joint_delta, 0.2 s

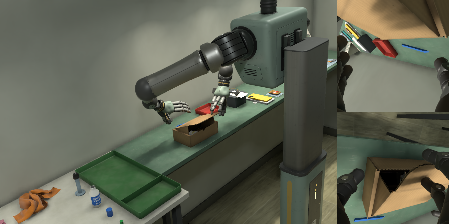R joints 44 43 -62 102 -74 -10 28, 425 -106 979, -11 44 -89, -26 85 46, 126, tips 0 -50 145, 23 47 147, 0 103 128, -23 49 147. L joints 62 42 -89 80 -38 24 -3, 562 77 1002, 2 -78 -63, 64 49 -58, 121, tips 0 70 145, 23 -68 147, 0 -69 146, -23 -68 146. Torso joints 941. Base. Camera -737 1266 1798, 69 -60 -40, -69 -72 -11

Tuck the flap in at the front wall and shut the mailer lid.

R604436400455425516643500t500499500i500500500m500500500r500491502 L519418483457475460523499t500499500i500500501m500500500r500500500 T498 B500500500
